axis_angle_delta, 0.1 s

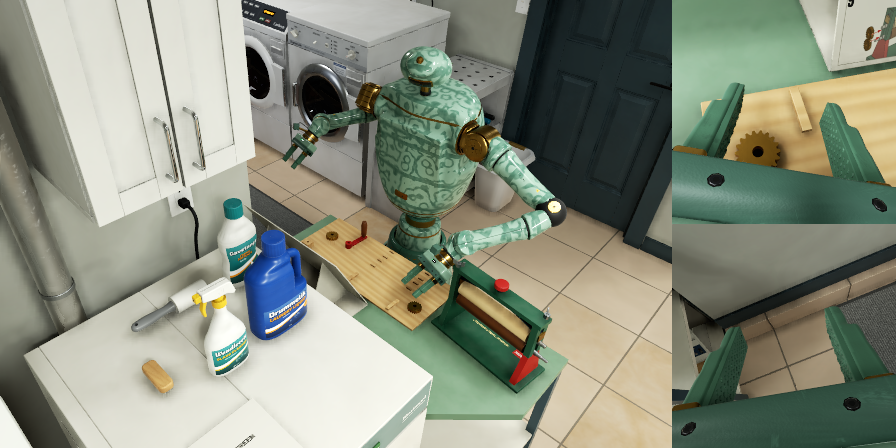R 240 -531 875, 74 -16 -65, -21 -98 1, 62. L 490 317 896, 77 -30 -57, -40 -91 -6, 60. Base. Camera 1542 1003 2098, -57 -55 -61, -70 71 1

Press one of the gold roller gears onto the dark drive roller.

right position: 0.0 0.0 0.0
left position: -1.9 2.0 -1.4; rotation: -0.55 0.07 0.83 4.8
base: 0.0 0.0 0.0
